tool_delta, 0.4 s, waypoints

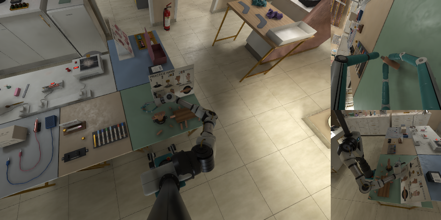R -212 957 427, -88 45 -17, 45 89 6, 22, tips 0 -25 200, 12 7 200, -12 6 199. Base. Camera 1001, 0 92 40, 100 0 0

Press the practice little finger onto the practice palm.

R499508500500501495485t500500500i491499497m509498497 B500500500
